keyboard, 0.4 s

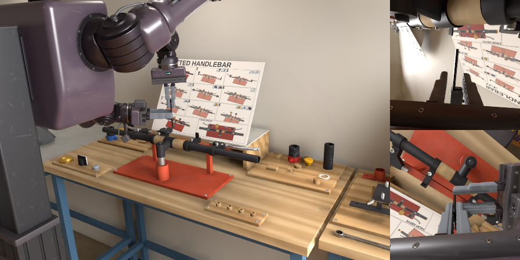R -97 306 1192, 0 100 0, -100 0 -7, 4. L -107 339 1186, 99 9 7, -7 0 100, 25. Base. Camera 545, -2 32 95, 100 5 0

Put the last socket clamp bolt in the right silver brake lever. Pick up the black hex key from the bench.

R> x4 L> a2 r1 s1
